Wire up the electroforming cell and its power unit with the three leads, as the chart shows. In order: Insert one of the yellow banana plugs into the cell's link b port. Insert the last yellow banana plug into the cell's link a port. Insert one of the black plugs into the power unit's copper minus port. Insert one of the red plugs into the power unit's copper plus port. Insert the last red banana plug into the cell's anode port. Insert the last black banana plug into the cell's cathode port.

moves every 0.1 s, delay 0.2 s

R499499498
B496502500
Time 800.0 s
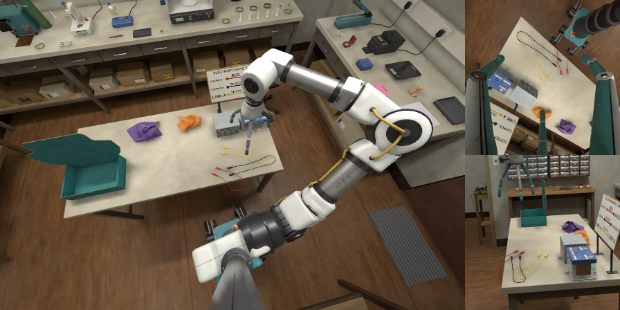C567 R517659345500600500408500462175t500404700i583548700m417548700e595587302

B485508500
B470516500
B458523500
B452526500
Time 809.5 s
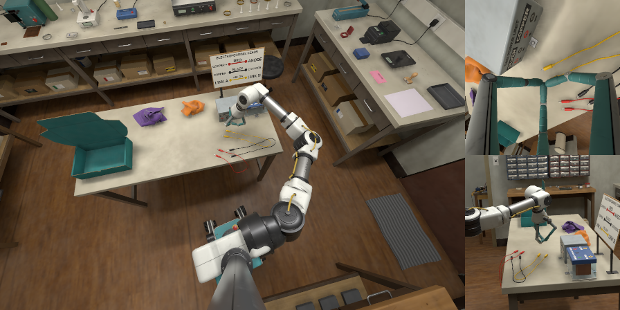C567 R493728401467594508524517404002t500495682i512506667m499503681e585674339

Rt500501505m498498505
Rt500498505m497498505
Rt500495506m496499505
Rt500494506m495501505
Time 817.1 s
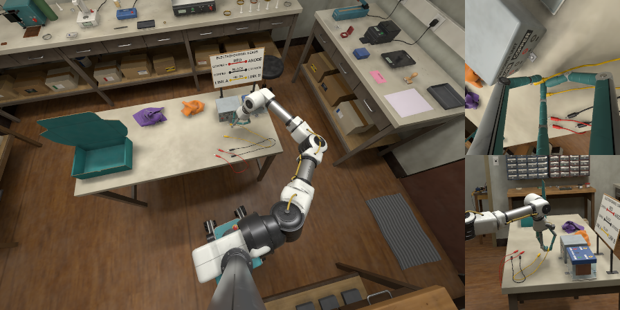C567 R503732409465592519544534417010t500492699i512506667m491508701e593675334

R531473525530471493500
R532476525530471491500
R532477525531471489500
R532478526531472488500
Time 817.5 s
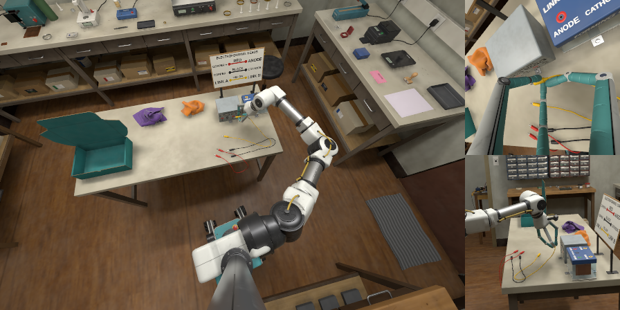C567 R512724418462586535568551447010t500492699i512506667m491508701e601672329

R531480526531473486500
R531482526531474484500
R531483526532475483500
R531484526532476481500
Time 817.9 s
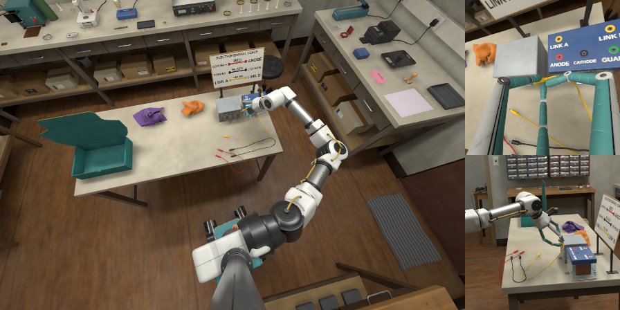C567 R522717428461577551585552487010t500492699i512506667m491508701e608670323

R531484527532477480500
R531486527532479479500
R530488527532480477500
R530489528533481476500
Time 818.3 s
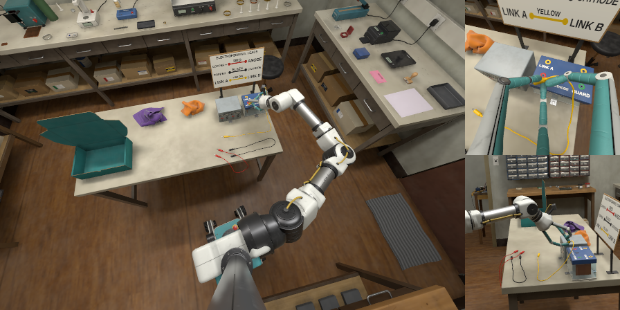C567 R531712437460565565592532524010t500492699i512506667m491508701e613669319

R529490528533483474500
R529492529532484473500
R527495528532486472500
R524499527530488473500
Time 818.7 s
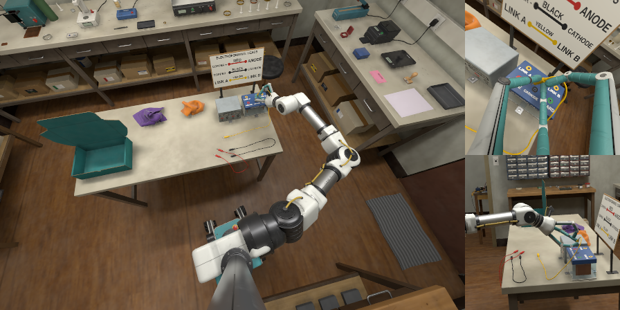C567 R539709446461552576589501545010t500492699i512506667m491508701e616668316

R521502525527490475500
R515506522519493482500
R510509518512496488500
R505508512507499494500
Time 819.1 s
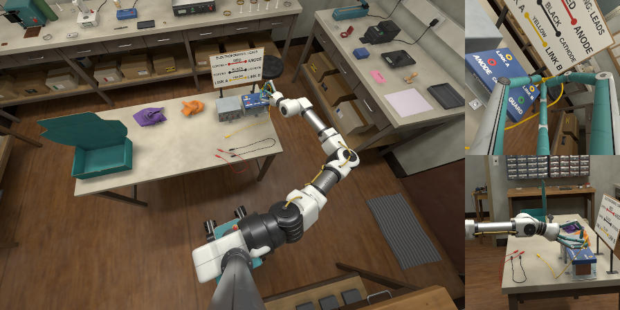C567 R547709457463537585576460551010t500492699i512507667m491508701e615671316

hold
hold
hold
hold
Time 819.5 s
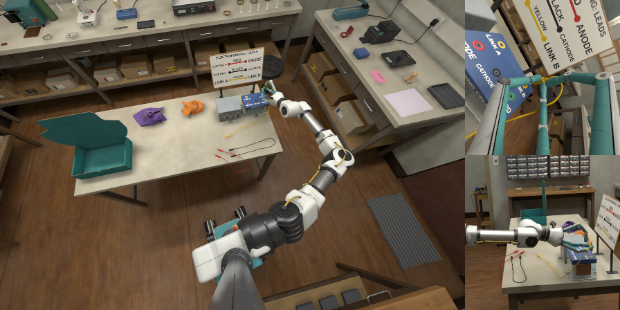C567 R549711460464533587574453549010t500492699i512507667m491508701e613674317

hold
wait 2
R496496496
R495496495
hold
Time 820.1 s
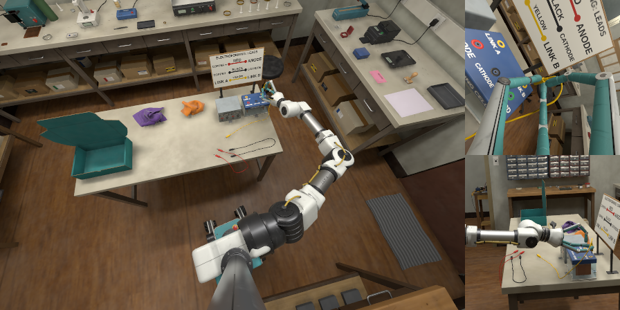C567 R549711461464533587574453549010t500492699i512507667m491508701e613674317

hold
hold
hold
R496502496499500499500
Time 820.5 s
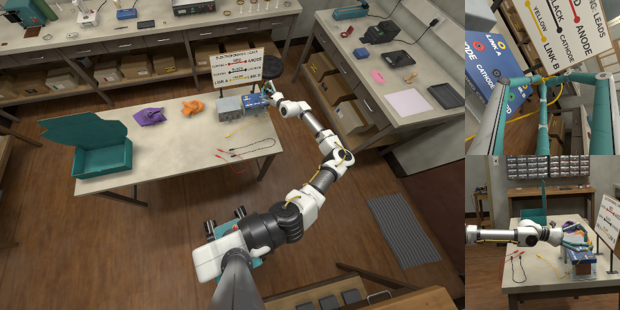C567 R549711460464533587574453549010t500492699i512507667m491508701e614674317

R495506495498500499500
R495508495
R495508496
R497507497
R497506497
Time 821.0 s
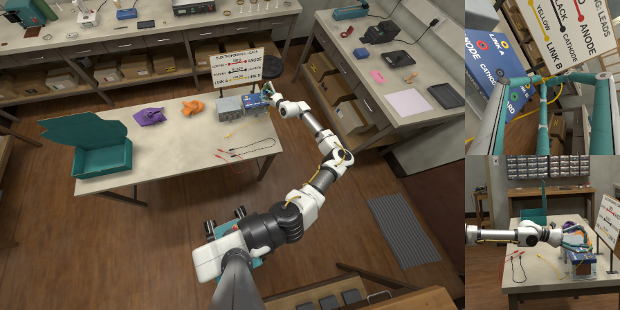C567 R548713460464535586573453550010t500492699i512507667m491508701e613674317

R497505497
R497504497
hold
hold
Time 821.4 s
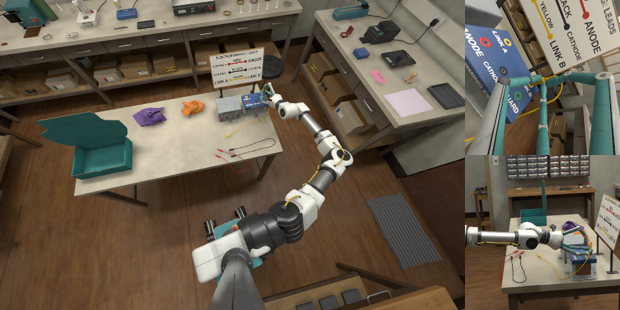C567 R548715460464535586573453550010t500492699i512507667m491508701e613675317

hold
hold
R497501496
R497503496
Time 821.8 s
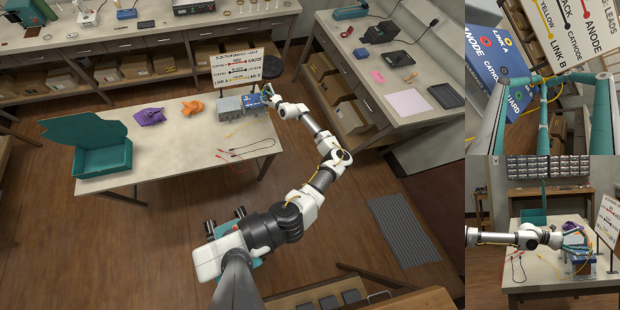C567 R548716460464535586573453549009t500492699i512507667m491508701e613675317

hold
hold
hold
hold
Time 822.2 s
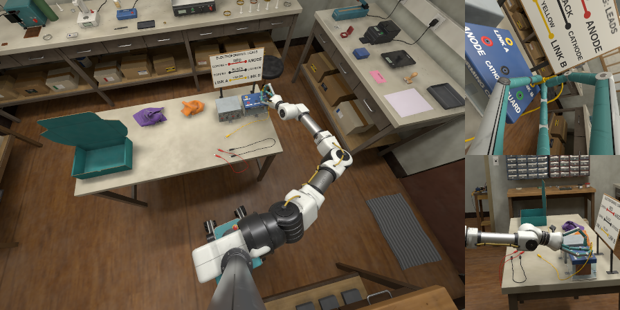C567 R548716460464535587573453549009t500493699i512507667m492509701e613676317

R497500499496500498500e497497504
R497499500493500497500
R496497501491500496500
R496496501490500496500
hold
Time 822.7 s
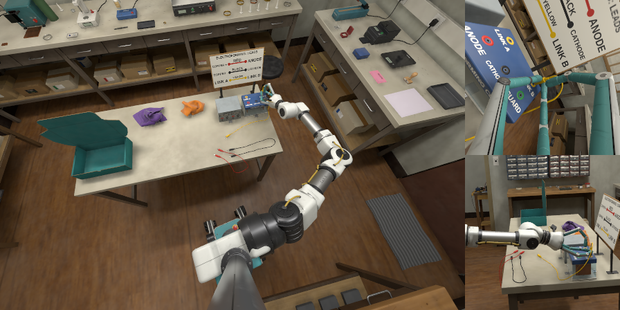C567 R548717460465540585572454552009t500493699i512507667m492509701e612674319

hold
R498498499498500499500
hold
R499499498
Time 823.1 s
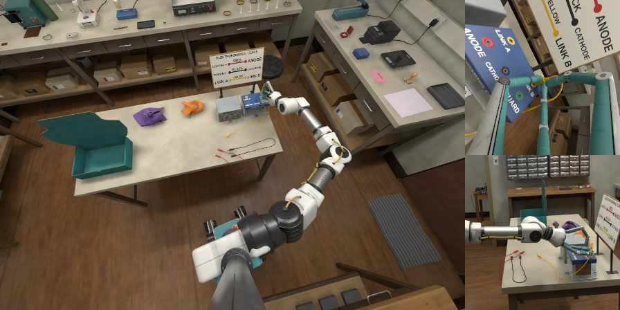C567 R548717460466546582571456555009t500492699i512507667m492509701e611673320

R499499498
hold
R499500497503500501500
R499501496506500502500
R500502495509500503500
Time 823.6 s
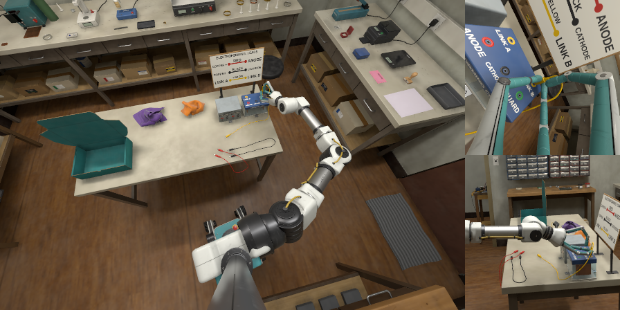C567 R548717460466546582571456555009t500492699i512507667m492509701e611673320

R500502494510500504500
hold
hold
hold
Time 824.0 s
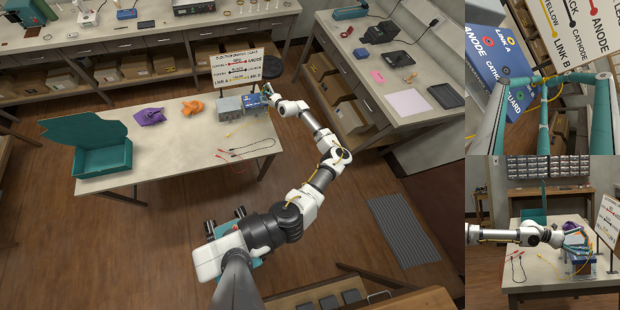C567 R548717460464538585572454551009t500493699i512507667m493509700e613675318

hold
hold
Rt500491500m497502500
Rt500491499m496503500
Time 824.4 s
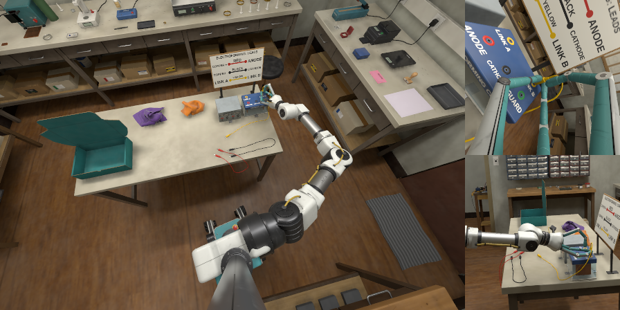C567 R548717460464536586573454550009t500492699i512507667m493509700e613675318

Rm494504500
Rt500496500m496501500
Rt500500501m498498499
Rm500496499
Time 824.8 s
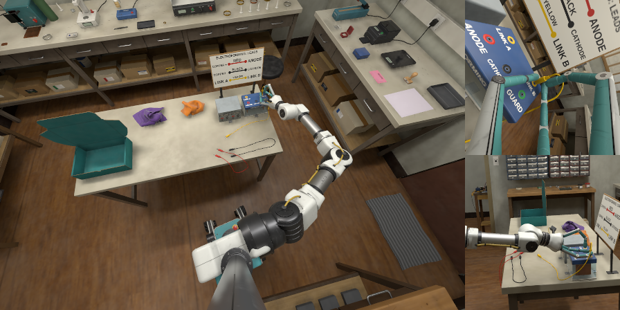C567 R548718460464536586573454550018t500484698i512507667m488512700e613675317

Rt500502501
Rm500498500
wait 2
R497494498501500500500
R497490498
R498487499
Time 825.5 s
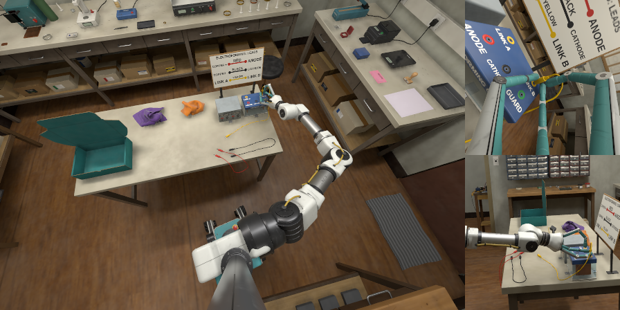C567 R548717460464536586573453550016t500485699i512507667m487508700e613675317

R498487499
R497489499
hold
hold
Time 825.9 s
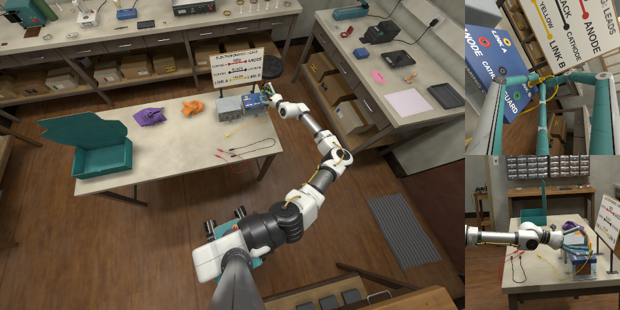C567 R548715460464535586573453550016t500485699i512507667m487508700e613675317

hold
hold
Rt500509500m507496500
hold
hold
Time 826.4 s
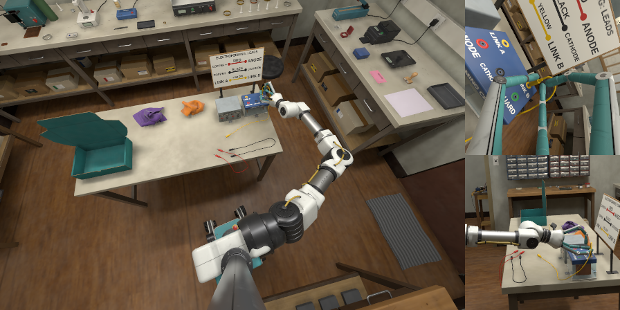C567 R548714460464535586573453550014t500487699i512507667m489507700e613674317

Rt500506500m506495499
Rt500508499m509492498
Rt500510498m511490496
Rt500510497m513487494
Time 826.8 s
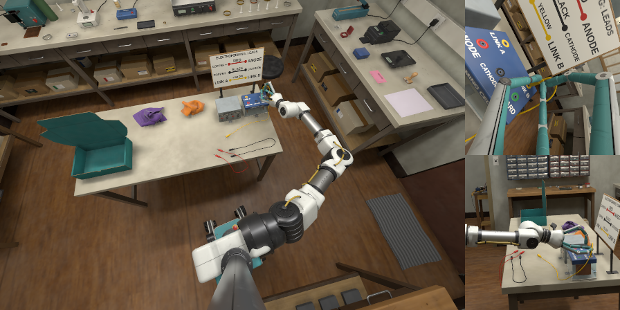C567 R548714460464535586573453550008t500492701i512507667m492506701e613674317

Rt500510495m514485492
Rt500510494m514484492
hold
hold
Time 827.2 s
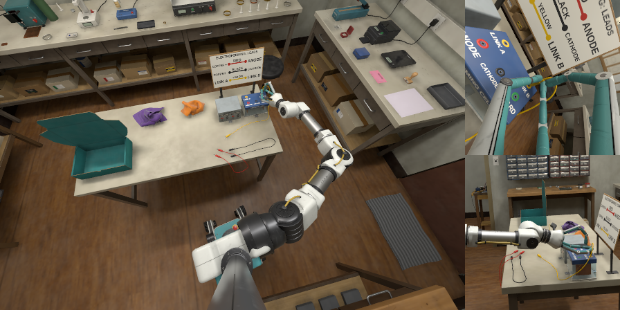C567 R548714460464535586573453550007t500493700i512507667m493506701e613674317

R498500497
R498503496
R498506495
R498508495
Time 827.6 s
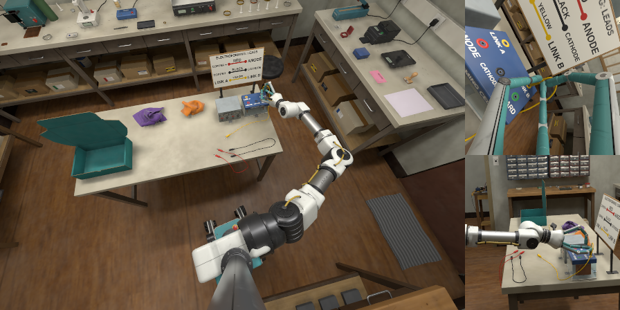C567 R548714460463535586573453550006t500493699i512507667m494506701e613675317

R498510495
R498511495t500499502m501494497
Rt500498504m501490496
Rt500499504m501485495
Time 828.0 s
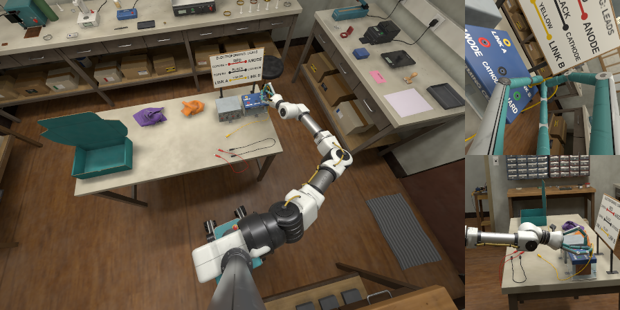C566 R549715461463534587573453549006t500495698i512507667m494508701e613676318

Rt500497504m503481494
Rt500499501m505480494
Rt500500498m507478494
R498507497499500499500
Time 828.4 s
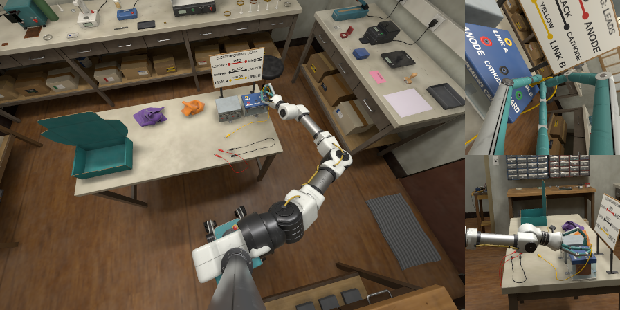C566 R549716461463534587573453549008t500492703i512507667m492505699e613676318

hold
hold
Rt500487500m491505500
Rt500490498m489507499
Rt500491497m490506498
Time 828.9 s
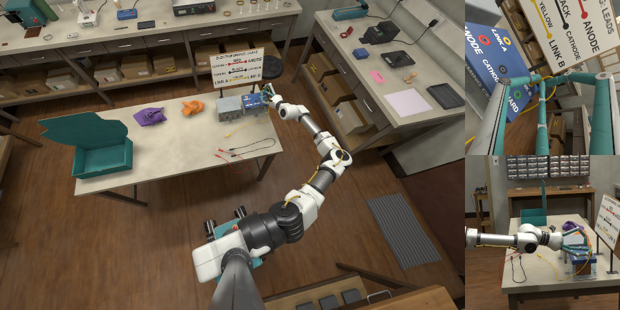C566 R549716461464533587573453549008t500489701i512507667m493503700e613676318

Rt500495499m492505500
Rt500500501m499501501
Rt500503501m502500501
Rm504499501
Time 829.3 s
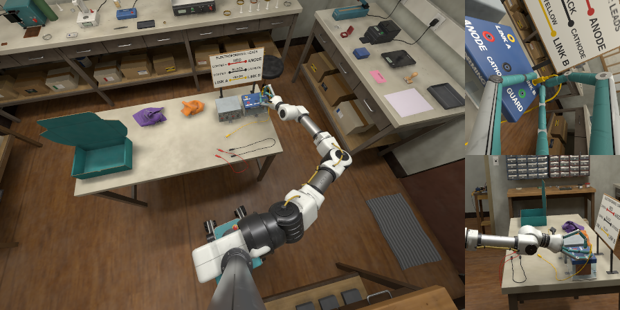C567 R549718460464535586573453550026t500477699i512507667m481510698e613676317

hold
Rt500501500
hold
Rt500501500
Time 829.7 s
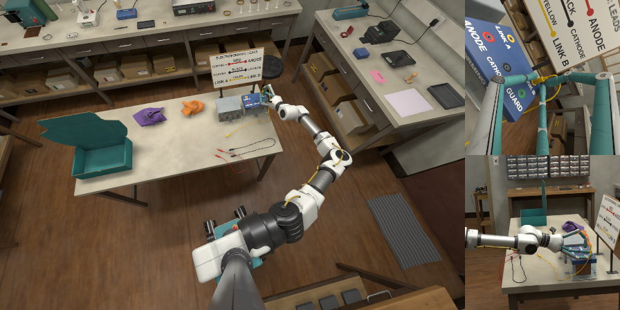C567 R549718460464535586573453550020t500482699i512507667m485509700e613676317

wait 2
R497494489
R496491479
R491490468
R485491460499500500500
R478492456496501502500
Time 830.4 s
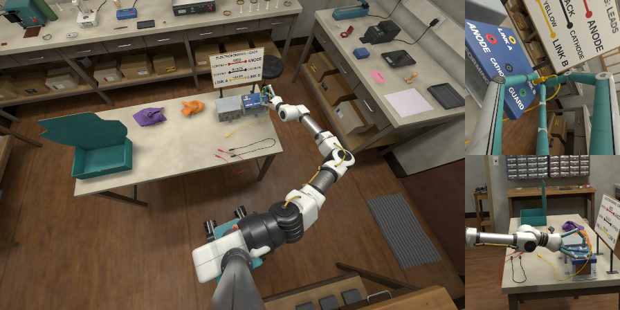C567 R548717456464535587573453550020t500482699i512507667m485509700e615673315

R472493454488502506500
R468494453481503510500
R464496454475504513500
R462498456471505514500
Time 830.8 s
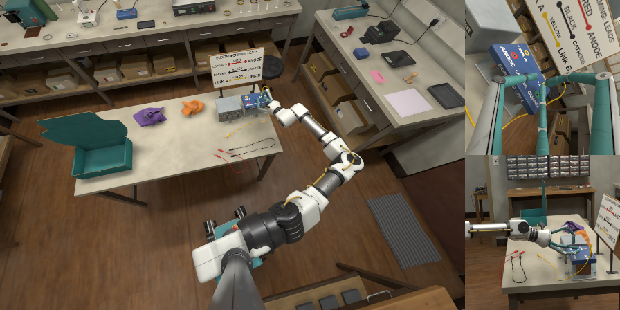C567 R541715443463540584576461552020t500482699i512507667m485509700e620670310

R460499458469507515500
R460500460467508514500
R460501462467509513500
R462501465466510512500
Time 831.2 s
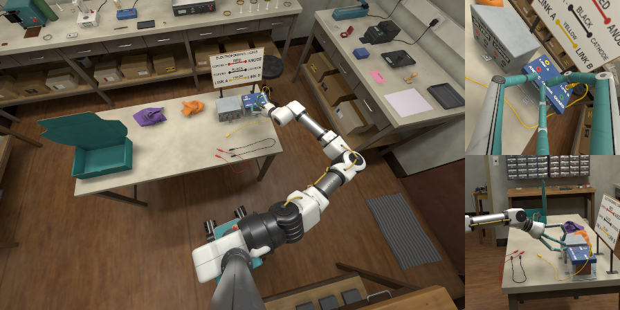C567 R530717429461559571583490554020t500482699i512507667m485509700e619669312

R461502466466512511500
R462502468466513509500
R462503469466515507500
R463504470466516506500
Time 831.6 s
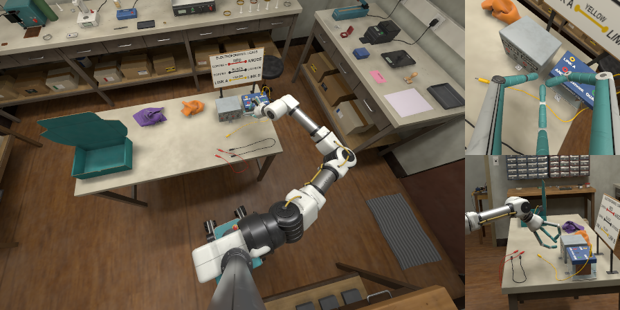C567 R518719418460576551589519542020t500482699i512507667m485509700e612672319

R463505471466517504500
R463505472465518503500
R463506474465519500500
R464507474465519499500
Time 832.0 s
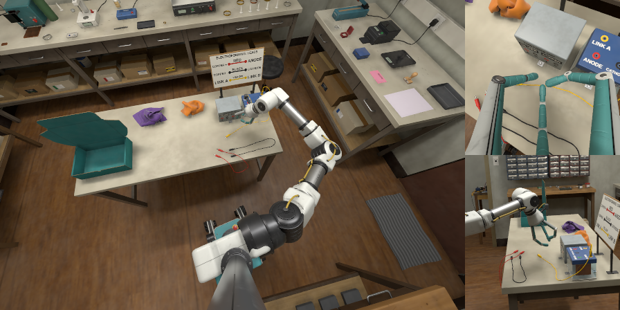C567 R508722407462588528592535516020t500482699i512507667m485509700e600676329

R465508475466520496500
R467508477467520495500
R470508480469519493500
R475508485473516493500
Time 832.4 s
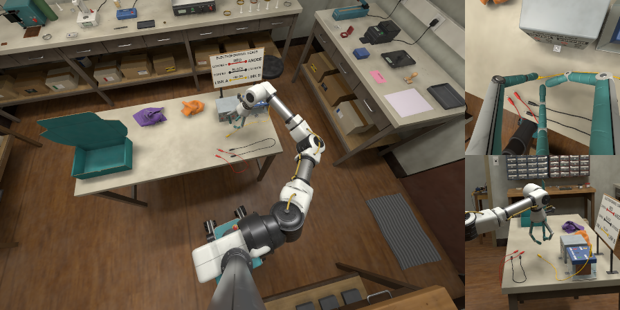C567 R498725398467594501593533484020t500482699i512507667m485509700e584677338

R482508488479513493500
R488506492485509495500
R494504495492506496500
hold
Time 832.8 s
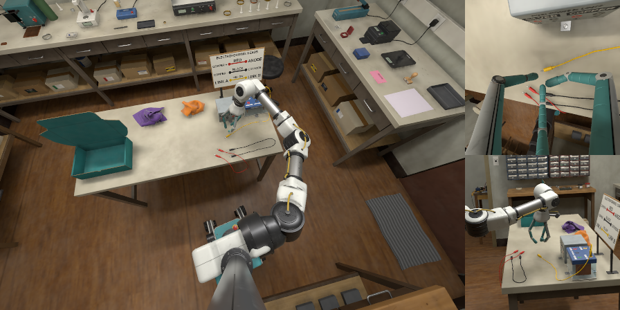C567 R492728393472594481591519463020t500482699i512507667m485509700e572678343

hold
R499499498
hold
hold
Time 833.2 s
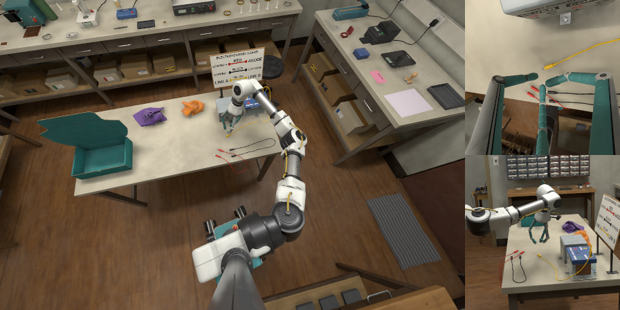C567 R491728392474594479590516460020t500482699i512507667m485509700e570678343

hold
hold
R501499500
R502500500
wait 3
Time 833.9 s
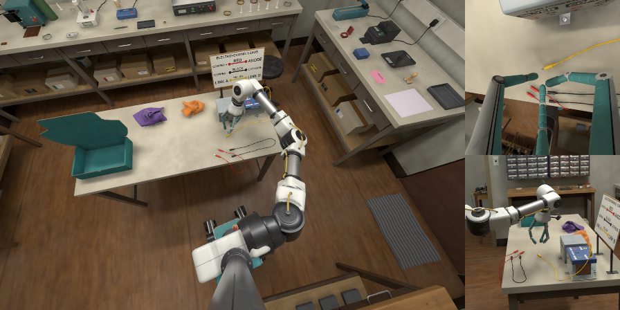C567 R492729393474594479590516460020t500482699i512507667m485509700e570678343

hold
R502509500
R504519502500501500500
R505532503500502500500
R504539502500503500500
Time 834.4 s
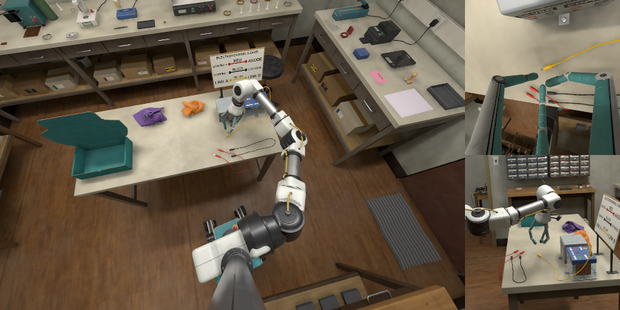C567 R492731393474594479590516460020t500482699i512507667m485509700e571678343

R503539501
R502534500
R501525499
R500517498
